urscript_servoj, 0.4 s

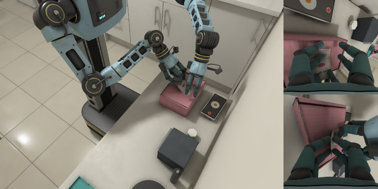R joints 34 11 -61 108 0 -95 63, 489 7 102, 65 1 -76, 76 -2 65, 0, tips 19 -5 131, 19 11 131, -19 12 131, -19 -5 130. L joints 76 22 -89 73 -86 56 -34, 563 -10 95, 12 -48 -87, 14 -86 49, 36, tips 19 27 131, 19 -25 131, -19 -24 131, -19 27 131. Torso joints 666. Base. Camera 686 -554 755, -36 49 -80, 82 57 -2
servoj([0.5921, 0.1892, -1.0591, 1.8833, -0.0004, -1.6574, 1.0930]) # right
rq_move(254) # right
set_thumb([0.019, -0.005, 0.131]) # right
set_index([0.019, 0.011, 0.131]) # right
set_middle([-0.019, 0.012, 0.131]) # right
set_ring([-0.019, -0.005, 0.130]) # right
servoj([1.3318, 0.3838, -1.5540, 1.2688, -1.5084, 0.9742, -0.5920]) # left
rq_move(173) # left
set_thumb([0.019, 0.027, 0.131]) # left
set_index([0.019, -0.025, 0.131]) # left
set_middle([-0.019, -0.024, 0.131]) # left
set_ring([-0.019, 0.027, 0.131]) # left
set_torso([0.666])
set_base([0.000, 0.000, 0.0000])

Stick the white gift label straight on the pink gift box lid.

servoj([0.5950, 0.1878, -1.0568, 1.8787, 0.0024, -1.6582, 1.0903]) # right
rq_move(250) # right
set_index([0.019, 0.013, 0.131]) # right
set_middle([-0.019, 0.014, 0.131]) # right
set_ring([-0.019, -0.004, 0.130]) # right
servoj([1.3145, 0.3756, -1.5534, 1.2489, -1.5018, 0.9635, -0.6108]) # left
rq_move(145) # left
set_index([0.019, -0.038, 0.133]) # left
set_middle([-0.019, -0.041, 0.133]) # left
set_ring([-0.019, 0.028, 0.131]) # left
